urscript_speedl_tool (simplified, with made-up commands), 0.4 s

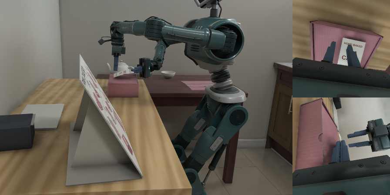R -60 294 1514, -64 8 -76, -5 -100 -7, 0. L -153 270 1464, -6 100 0, -6 -1 100, 30. Base. Camera 405, 1 28 96, 100 -3 0

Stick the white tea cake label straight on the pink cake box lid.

right: speedl(in_tool([-0.001, -0.047, 0.005, 0.00, 0.00, 0.00]), a=5)
right: rq_move(255)
left: speedl(in_tool([-0.014, 0.078, 0.097, 0.00, 0.00, 0.00]), a=5)
left: rq_move(185)
set_base([0.000, 0.000, 0.000])
